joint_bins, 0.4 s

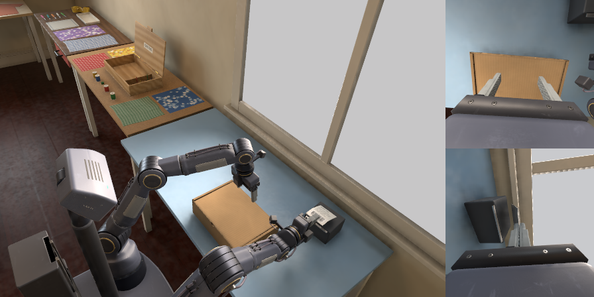R joints -11 28 -13 97 -10 -28 -96, 696 -217 130, 99 9 -10, 10 1 100, 0. L joints -43 43 -20 46 -9 93 26, 542 4 167, 17 0 -99, 0 -100 0, 80. Torso joints 264. Base. Camera -51 -619 1070, 47 62 -63, 81 -58 3

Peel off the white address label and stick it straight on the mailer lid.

123 123 125 133 134 126 124 6 128 128 128 128 128 128 128 185 128 128 128 128
